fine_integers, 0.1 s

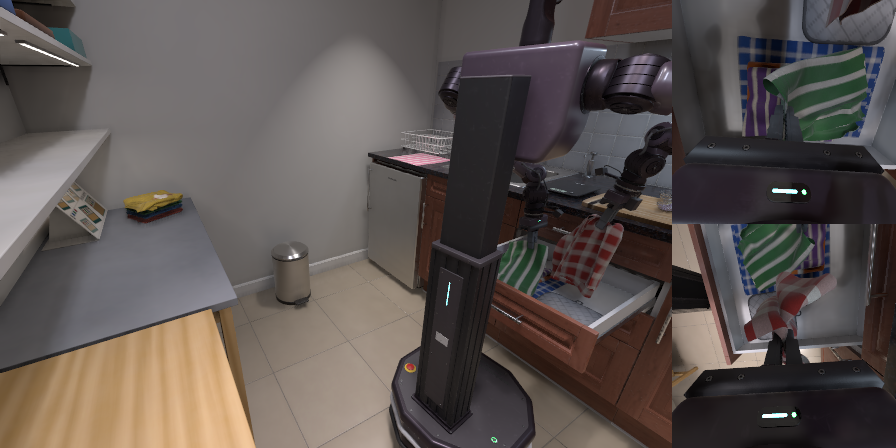R 320 -191 942, -3 22 -98, 99 -13 -6, 5. L 396 22 760, -3 -17 -99, -99 13 0, 3. Base. Camera -905 -472 1356, 53 76 -39, 82 -58 -2
31966,-19060,94193,-22265,-19383,-1836,462,39574,2228,76028,19806,-22620,1667,298,0,0,0

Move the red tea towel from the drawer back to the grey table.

31961,-19034,94210,-22265,-19374,-1815,0,40889,2095,74656,19914,-22812,2061,4,5,0,-1
